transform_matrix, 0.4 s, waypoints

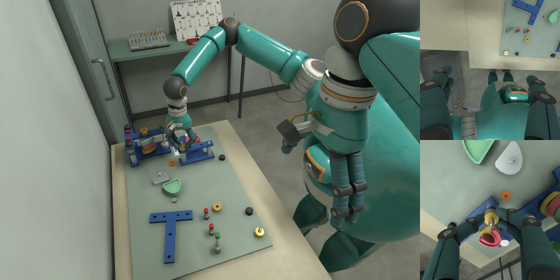R 480 -325 108, 0 0 -100, 79 -62 0, 18, tips 0 -17 145, 12 17 146, -12 19 146. L 343 146 406, 0 0 -100, 0 -100 0, 126, tips 0 75 145, 12 -74 147, -12 -74 147. Base. Camera 565 336 707, -21 -72 -66, -95 30 -2
right matrix: 0.617 0.787 0.001 0.480 0.787 -0.617 -0.003 -0.325 -0.002 0.003 -1.000 0.108; gripper: 0.018; thumb: 0.000 -0.017 0.145; index: 0.012 0.017 0.146; middle: -0.012 0.019 0.146
left matrix: 1.000 0.001 0.001 0.343 0.001 -1.000 -0.003 0.146 0.001 0.003 -1.000 0.406; gripper: 0.126; thumb: 0.000 0.075 0.145; index: 0.012 -0.074 0.147; middle: -0.012 -0.074 0.147
base: 0.000 0.000 0.000

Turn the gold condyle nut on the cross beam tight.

right matrix: 0.998 -0.055 0.006 0.482 -0.055 -0.999 0.000 -0.325 0.006 0.000 -1.000 0.107; gripper: 0.003; thumb: 0.000 -0.006 0.140; index: 0.012 0.008 0.143; middle: -0.012 0.010 0.143
left matrix: 1.000 0.001 0.001 0.342 0.001 -1.000 -0.002 0.146 0.001 0.002 -1.000 0.406
